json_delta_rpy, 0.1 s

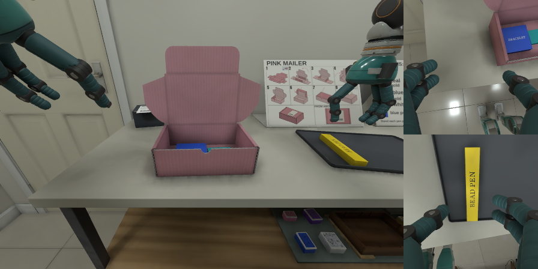R 576 -411 931, -1 -2 -100, -17 -98 2, 59, tips 0 -39 146, 12 37 147, -12 37 147. L 434 209 1010, 53 -10 -84, -18 -98 0, 90, tips 0 54 146, 12 -53 146, -12 -53 147. Base. Head 0 25. Camera 200 0 1053, 91 0 -42, 0 -100 0

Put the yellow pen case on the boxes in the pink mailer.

{"left": {"grip": 0.72}}
